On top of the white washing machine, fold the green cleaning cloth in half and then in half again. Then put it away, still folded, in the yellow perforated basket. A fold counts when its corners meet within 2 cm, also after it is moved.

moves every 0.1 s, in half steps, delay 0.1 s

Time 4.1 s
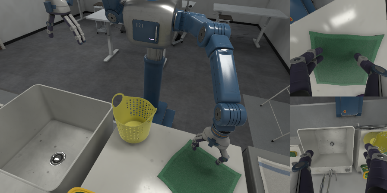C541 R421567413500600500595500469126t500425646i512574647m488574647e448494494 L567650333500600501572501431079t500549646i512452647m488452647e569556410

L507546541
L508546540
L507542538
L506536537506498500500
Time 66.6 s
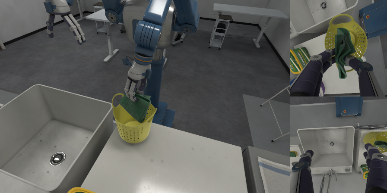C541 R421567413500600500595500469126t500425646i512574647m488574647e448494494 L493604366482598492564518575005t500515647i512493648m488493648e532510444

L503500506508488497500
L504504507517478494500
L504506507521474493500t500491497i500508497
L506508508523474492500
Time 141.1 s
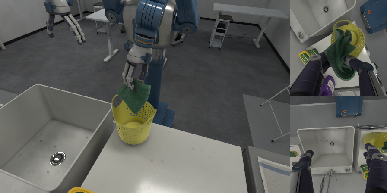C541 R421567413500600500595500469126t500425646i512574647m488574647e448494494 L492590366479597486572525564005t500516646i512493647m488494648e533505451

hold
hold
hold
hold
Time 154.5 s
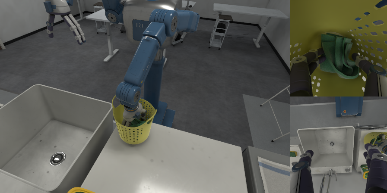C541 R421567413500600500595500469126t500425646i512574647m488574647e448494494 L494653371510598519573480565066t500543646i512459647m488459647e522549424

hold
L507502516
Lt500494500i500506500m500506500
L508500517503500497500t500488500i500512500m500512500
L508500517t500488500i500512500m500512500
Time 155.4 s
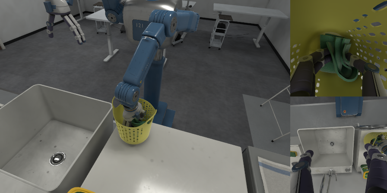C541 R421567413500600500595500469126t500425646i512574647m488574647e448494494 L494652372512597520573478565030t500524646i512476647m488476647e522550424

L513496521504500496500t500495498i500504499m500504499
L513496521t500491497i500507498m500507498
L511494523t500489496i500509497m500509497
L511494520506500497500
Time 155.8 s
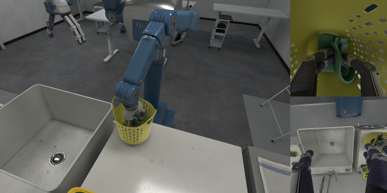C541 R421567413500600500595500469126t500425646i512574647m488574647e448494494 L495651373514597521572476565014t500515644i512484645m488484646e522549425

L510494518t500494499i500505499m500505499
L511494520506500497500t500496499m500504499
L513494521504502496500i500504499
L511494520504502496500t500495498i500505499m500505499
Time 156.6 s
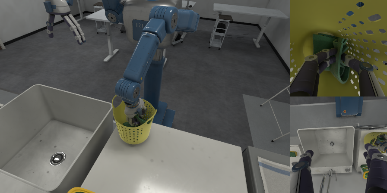C541 R421567413500600500595500469126t500425646i512574647m488574647e448494494 L497648375516596524572472564005t500511643i512489645m488488645e522547425

L510494518t500497500i500502500
L510496518506500497500t500498500m500502500
L508496517t500499500i500501500m500501500
L507498516504500496500m500501500
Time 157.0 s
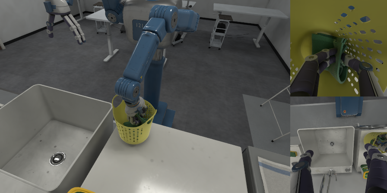C541 R421567413500600500595500469126t500425646i512574647m488574647e448494494 L498646375518595526571469563006t500511644i512488646m488488646e522546426

L507498516t500499500m500501500
Lt500500501i500500501
Lm500501500
hold
hold
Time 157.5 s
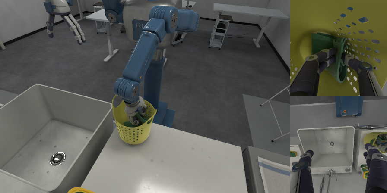C541 R421567413500600500595500469126t500425646i512574647m488574647e448494494 L498646376520594527571468563008t500512646i512487647m488487646e522547425

L506500514
L503498514t500502500i500499500m500499500
L503496514t500506500i500495500m500495500
L504494516t500509500i500492500m500492500
L506486514501500501500
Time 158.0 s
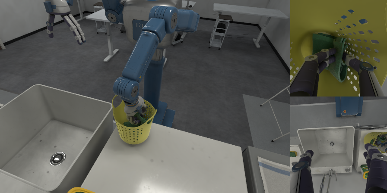C541 R421567413500600500595500469126t500425646i512574647m488574647e448494494 L498645375520594526571468563014t500516646i512485647m488484646e522547425

L506480514
L506476514500498503500
L504476513499496501500
L501478510499490501500
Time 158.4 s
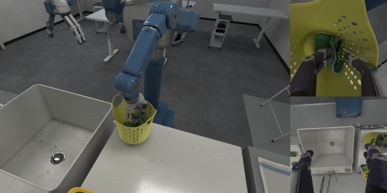C541 R421567412500600500595500469126t500425646i512574647m488574647e448494494 L498640375517595525570470564025t500522646i512479647m488479646e522543426

L497484506499484501500
L493492501500478503500
L492500497500474503500
L493508499500474500500
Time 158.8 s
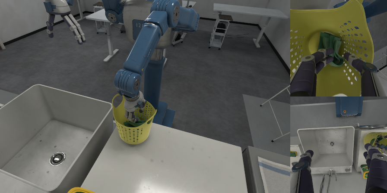C541 R421567413500600500595500469126t500425646i512574647m488574647e448494494 L495637373513596526562472573025t500522646i512479647m488479646e523541427

L496510504500478500500
L500510511500486500500
hold
hold
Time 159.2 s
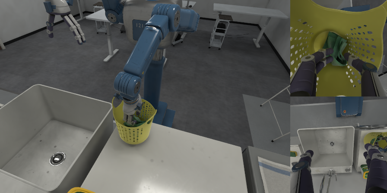C541 R421567412500600500595500469126t500425646i512574647m488574647e448494494 L493638370508596525552474582025t500522646i512479647m488479646e524545425

hold
L510506521504500499500
hold
hold
L511508523504504499500t500505500i500496500m500496500
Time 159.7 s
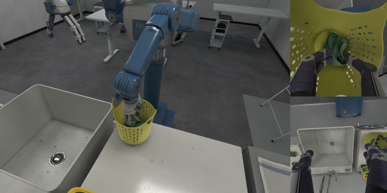C541 R421567413500600500595500469126t500425646i512574647m488574647e448494494 L493638370508596525552475582025t500522646i512479647m488479646e524545425

L513510521504508499500t500516500i500484500m500484500
L513512521504512499500t500519500i500481500m500481500
L513514521503514500500
L511516520503514500500m500492500
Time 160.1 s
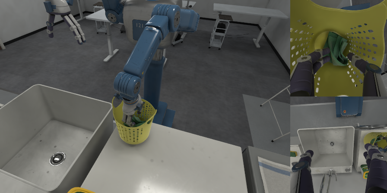C541 R421567413500600500595500469126t500425646i512574647m488574647e448494494 L493638370509597525555475580043t500531646i512471647m488471647e524545425

L511516520501514499500
L513518521500516500500
L513520521501516501500t500501500
L510522518501512501500
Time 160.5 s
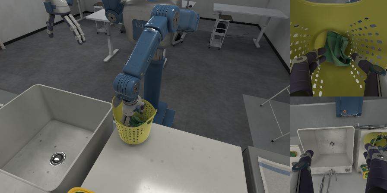C541 R421567412500600500595500469126t500425646i512574647m488574647e448494494 L494641370510597522564476573064t500541646i512460647m488460647e523545425

L508522517500510500500
L510524518500510500500
L510524518501510501500
L507522518501508501500
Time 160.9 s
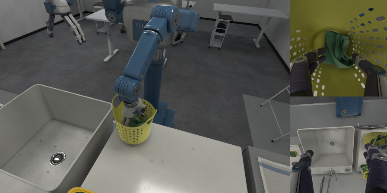C541 R421567412500600500595500469126t500425646i512574647m488574647e448494494 L494645370511597520570478568065t500542646i512460647m488460647e523546425

L506522517501506501500
L504522518
L504522521
L503520523
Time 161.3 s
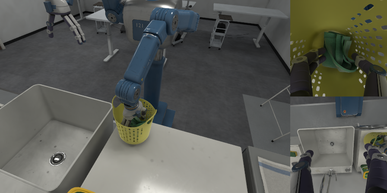C541 R421567413500600500595500469126t500425646i512574647m488574647e448494494 L494649370511598519573479565065t500542646i512460647m488459647e523548424

L503516520500500500500
L503512520
L503508520
hold
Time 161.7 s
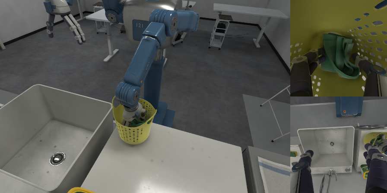C541 R421567413500600500595500469126t500425646i512574647m488574647e448494494 L494652371510598519573480565065t500542646i512460647m488459647e522550424

hold
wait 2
L506500514
hold
hold
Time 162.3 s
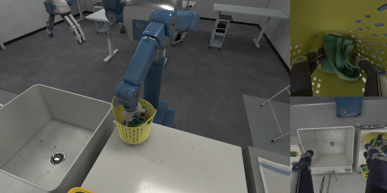C541 R421567413500600500595500469126t500425646i512574647m488574647e448494494 L493653371510598518573480565065t500542646i512460647m488460647e522550425

hold
L508500517503500497500t500488500i500512500m500512500
L511500517
L511500520506502497500t500488500i500512500m500512500
L511498520506502497500t500488500i500513500m500512500
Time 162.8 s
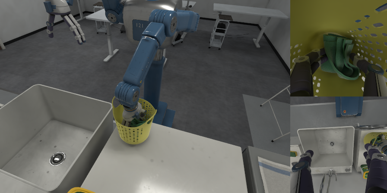C541 R421567413500600500595500469126t500425646i512574647m488574647e448494494 L494653372511598519573479565049t500534646i512467647m488467647e522550425

L513496521504500496500i500508500
L513496521504500496500t500495499i500505499m500504499
L513494521504500496500t500491497i500508498m500508498
L511494520506500497500t500488496i500510497m500509497
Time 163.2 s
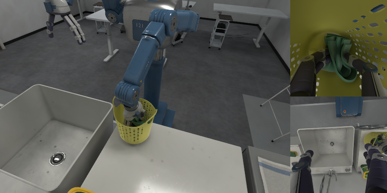C541 R421567413500600500595500469126t500425646i512574647m488574647e448494494 L495652372513597521573477565028t500523646i512478647m488478647e522549425

L511492520506500497500
L511492520504500496500t500493498i500506498m500506499
L513492521506500494500i500505499m500504500
L511492523t500497500
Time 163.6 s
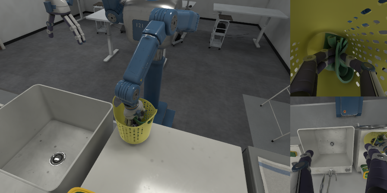C541 R421567412500600500595500469126t500425646i512574647m488574647e448494494 L496650373515596522572474564009t500512642i512486645m488486644e522548425

L511492523506502497500t500499500i500502500m500501500
L513492521506502497500t500501501i500500501m500500501
L511492520504500496500t500502501
L511494520504500496500i500499501m500499501
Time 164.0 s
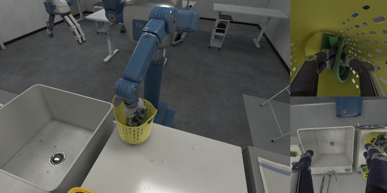C541 R421567413500600500595500469126t500425646i512574647m488574647e448494494 L497647374517596524572471563008t500512643i512487645m488487645e522547425

L511496523506500494500t500501501
L513500521t500501501
L511506520506500497500t500501501
L510512518506500497500
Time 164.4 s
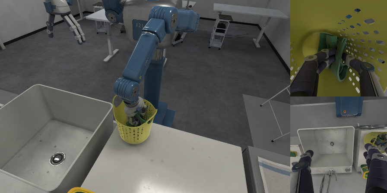C541 R421567413500600500595500469126t500425646i512574647m488574647e448494494 L498646375519595526571468563011t500514644i512486646m488486646e522547425

L508516517
L507518518
L507516518
L507514518m500499500
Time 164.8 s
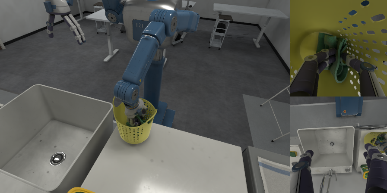C541 R421567412500600500595500469126t500425646i512574647m488574647e448494494 L498649375520594527570467563012t500515645i512486646m488486646e522550425

L508512517
L508510517
hold
L507504518
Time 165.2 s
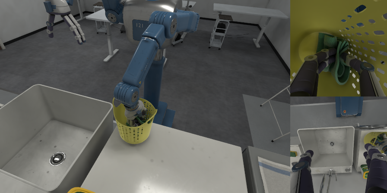C541 R421567413500600500595500469126t500425646i512574647m488574647e448494494 L498651375520594527570467563012t500515645i512486646m488485646e522551424

hold
Lt500501500
hold
Li500499500
L510504518t500502500i500497500m500498500
L510506518t500505501i500494501m500495501
Lt500507501i500492501m500493501
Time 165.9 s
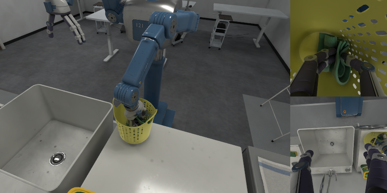C541 R421567413500600500595500469126t500425646i512574647m488574647e448494494 L498651375520594527571467563014t500516645i512486646m488484646e522552424

Lt500506500m500494500
Lt500504500m500496500
L510506521i500498500
hold
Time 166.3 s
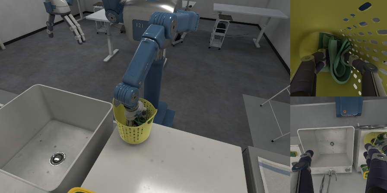C541 R421567413500600500595500469126t500425646i512574647m488574647e448494494 L498651375520594527571467563028t500523645i512478647m488478647e522552424

hold
hold
hold
L508508520
L508514520
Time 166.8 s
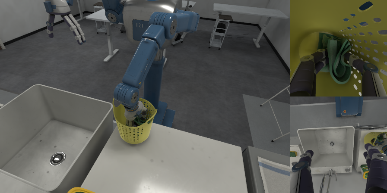C541 R421567413500600500595500469126t500425646i512574647m488574647e448494494 L498652375520594527571467563029t500524646i512478647m488477647e522552424

L510520521m500499500
L511520523506500497500
L511514523i500499500
hold
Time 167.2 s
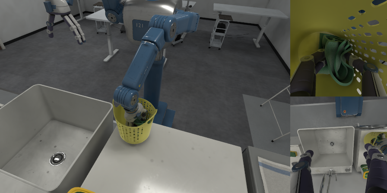C541 R421567413500600500595500469126t500425646i512574647m488574647e448494494 L497654375520594527570467563029t500524646i512478646m488477646e522555423

Li500498500
hold
L513508524504502499500i500497501
L508506520499502504500
L506502514493500510500i500497501
L501500510490500513500i500497501
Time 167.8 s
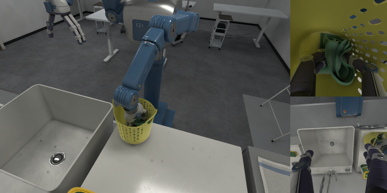C541 R421567413500600500595500469126t500425646i512574647m488574647e448494494 L497654374518595526571469563029t500524646i512478646m488477646e522554424

L497500506490500513500
L496500504490500513500m500498501
L497500503489500511500
L499500504492500508500
